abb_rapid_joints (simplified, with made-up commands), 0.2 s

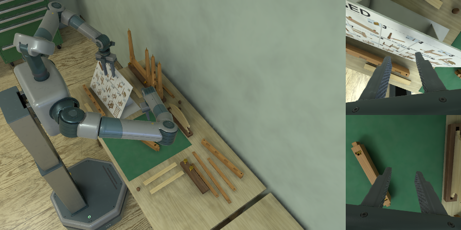R joints 73 34 -98 109 -114 74 1, 549 -116 939, 8 7 -99, 98 -21 7, 47. L joints 92 60 -110 126 -97 70 -78, 465 288 1028, -2 -9 -100, 58 -81 6, 48. Torso joints 873. Base. Camera 5 -1095 2448, 35 49 -80, 83 -56 2
T_ROB_R: MoveAbsJ [73.0,33.7,-98.0,109.2,-113.7,73.6,1.1], v10, fine, tool0;
T_ROB_R: g_MoveTo 47.0;
T_ROB_L: MoveAbsJ [91.9,59.7,-110.5,125.8,-97.5,70.2,-78.2], v10, fine, tool0;
T_ROB_L: g_MoveTo 47.9;
Set_torso [873.3];
Set_base [0.0,0.0,0.0];

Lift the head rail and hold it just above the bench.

T_ROB_R: MoveAbsJ [74.9,28.4,-94.8,107.5,-113.7,76.7,15.7], v300, fine, tool0;
T_ROB_L: MoveAbsJ [88.0,52.1,-109.4,127.4,-100.7,67.4,-58.3], v300, fine, tool0;
Set_base [-0.1,0.2,0.0];
